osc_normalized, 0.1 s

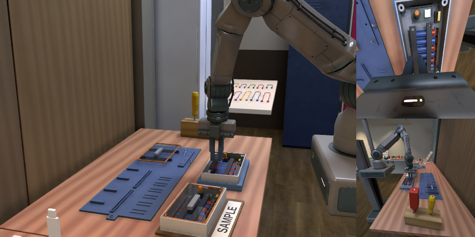R 454 -123 63, 0 -1 -100, -100 7 0, 13. Base. Camera 326 1020 470, 21 -95 -24, -98 -21 0

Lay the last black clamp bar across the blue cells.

[-0.018, -0.005, -0.006, 0.000, 0.000, 0.000, 0.87, 0.000, 0.000, 0.000]
